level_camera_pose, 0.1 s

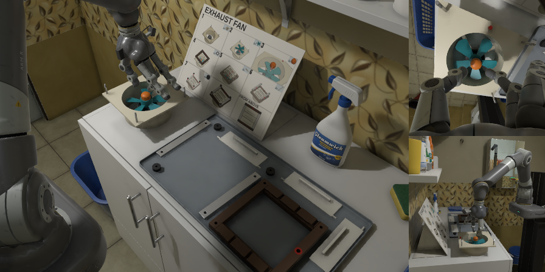R -208 686 919, 7 100 -5, 82 -9 -56, 39, tips 0 -33 176, 30 117 164, 0 30 178, -30 123 159. Camera 809, -1 71 70, 100 2 0
R448671480507600495582491444039t500500500i500500500m500500500r500500500

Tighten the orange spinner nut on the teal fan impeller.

R448672480507600495585491448039i500504496r500502498
